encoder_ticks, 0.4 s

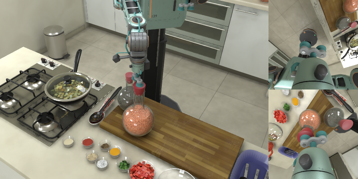R joints 116 4 -1 37 4 -79 72, 736 -303 302, 0 0 -100, -98 -17 0, 0. L joints 158 -10 42 76 39 -78 4, 488 -20 493, 0 0 -100, 0 -100 0, 40. Torso joints 804. Camera 1607 -517 999, -75 17 -64, 21 98 1
3369,2095,2035,2470,2098,1152,2862,0,3842,1929,2527,2912,2489,1160,2098,40,804

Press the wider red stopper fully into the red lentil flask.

3338,2094,2033,2444,2099,1138,2861,0,3837,1924,2521,2903,2487,1156,2097,40,804
